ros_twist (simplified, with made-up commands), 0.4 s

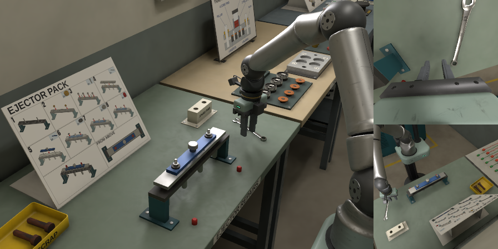R 475 -333 52, 0 -1 -100, -30 -95 1, 30. Camera 10 841 795, 44 -74 -50, -86 -52 1

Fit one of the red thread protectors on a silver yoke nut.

twist: {linear: {x: -0.061, y: 0.210, z: 0.015}, angular: {x: 0.00, y: 0.00, z: 0.44}}
gripper: {position: 0.030}
